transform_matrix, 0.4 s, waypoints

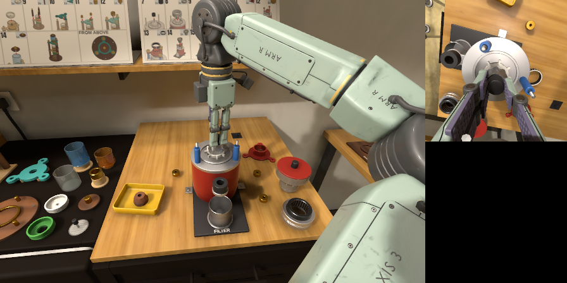R 672 -18 194, 0 0 -100, 94 33 0, 23. Base. Head -1 35. Camera 245 -2 475, 82 -1 -58, -2 -100 0
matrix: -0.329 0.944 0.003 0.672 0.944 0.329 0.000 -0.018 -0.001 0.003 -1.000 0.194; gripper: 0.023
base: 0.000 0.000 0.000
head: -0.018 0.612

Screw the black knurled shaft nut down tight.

matrix: 0.187 0.982 0.002 0.671 0.982 -0.187 -0.001 -0.018 0.000 0.002 -1.000 0.194; gripper: 0.033
head: -0.020 0.611
